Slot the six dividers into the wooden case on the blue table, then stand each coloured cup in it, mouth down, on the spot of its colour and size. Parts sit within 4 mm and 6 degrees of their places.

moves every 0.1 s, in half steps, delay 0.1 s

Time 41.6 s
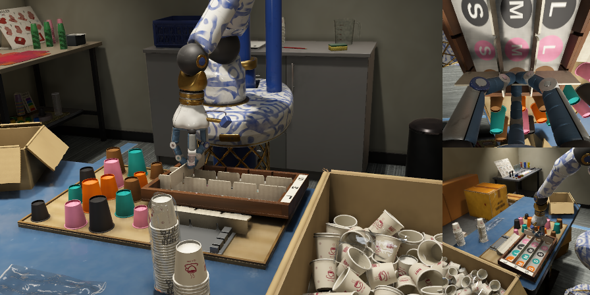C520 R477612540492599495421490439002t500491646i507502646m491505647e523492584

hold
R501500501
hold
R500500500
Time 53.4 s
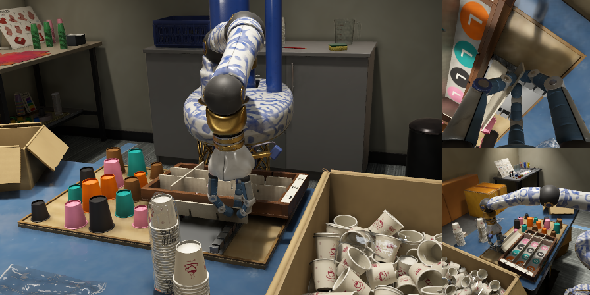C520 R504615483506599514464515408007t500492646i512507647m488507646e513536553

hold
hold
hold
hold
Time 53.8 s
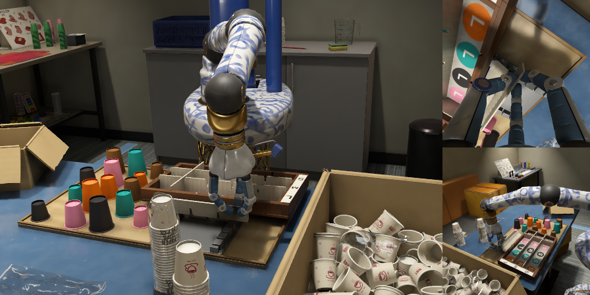C520 R504615484506599514464515408007t500492646i512507647m488507646e514535553

hold
hold
hold
R500494500
R499486499
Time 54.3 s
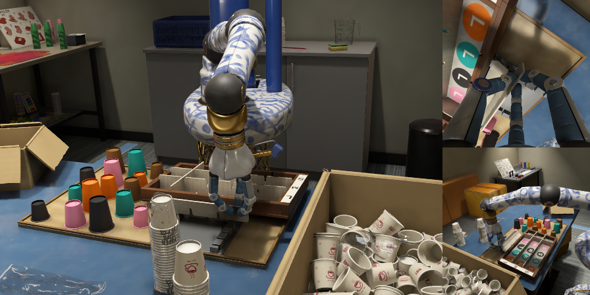C520 R504615484506599514464516408007t500492646i512507647m488507646e514535553

R497474497
R496466498500498500500
R495460518499490501500
R493460542499480501500
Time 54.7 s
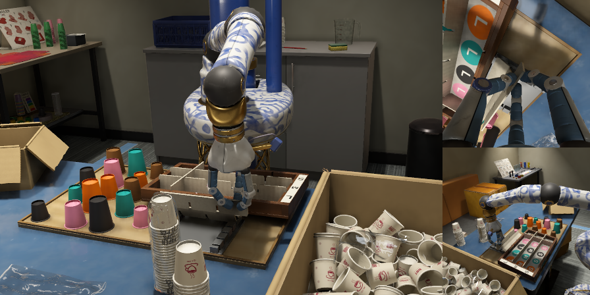C520 R503610484506599514465515408007t500492646i512507646m488507646e513533553

R494468555496470501500
R494482555496466501500
R495490554496462501500
R495494554496462501500
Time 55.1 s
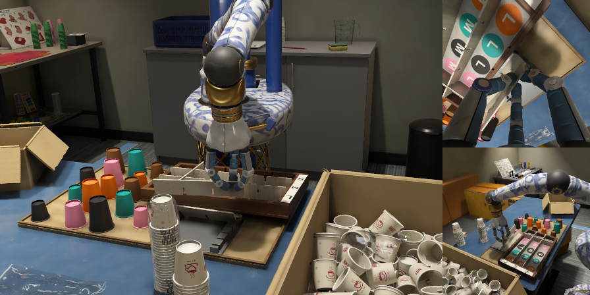C520 R502604493503599512483512402007t500492646i512507646m488507646e519518561

R495496554497462500500
R495496554497462500500
R494496552496462501500e512456539
R497498552496462501500
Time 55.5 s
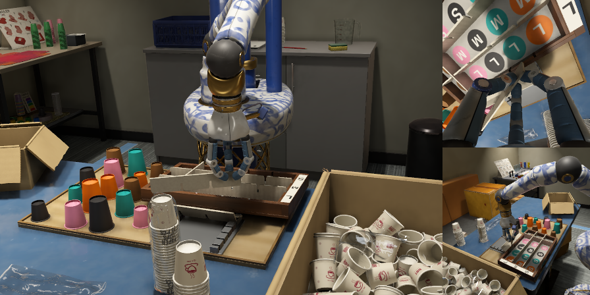C520 R501604505500600509510509401007t500492646i512507646m488507646e522506569

R497498552497464503500
R495498554497464503500
R495498554497464500500
R495498554497462500500
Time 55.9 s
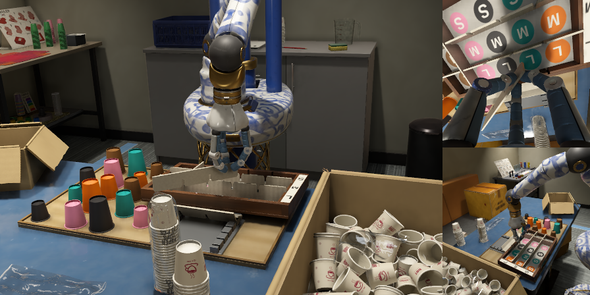C520 R500603516497600505537506407007t500492646i512507646m488507646e523497578

R494498552496462501500
R497498552496464501500
R497498552497464500500
R495498554497462500500
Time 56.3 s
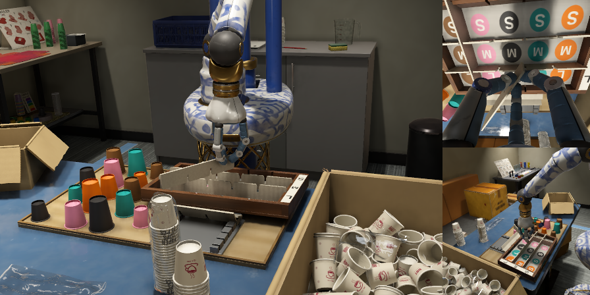C520 R499603527496600501560503420007t500492646i512507646m488507646e519489586

R495500554496462501500
R495500554496464501500
R494502552496464501500
R494506552496464498500
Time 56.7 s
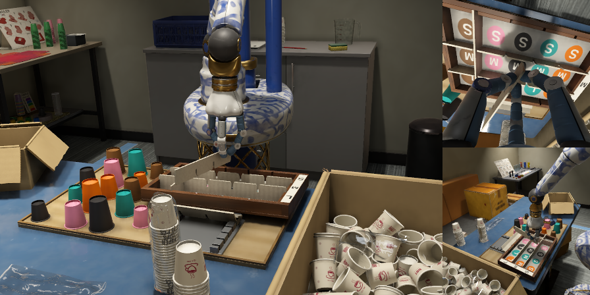C520 R498603538496600496580501440007t500492646i512507646m488507646e514482595

R495514556497466500500
R495520556497472500500
R497522541499484501500
R496522523500494500500
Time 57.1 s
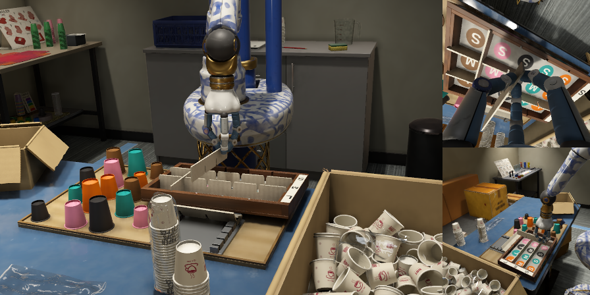C520 R497606549498600492592499461007t500492646i512507646m488507646e509478601

R498514507
hold
R500500500500500500500
R500500500
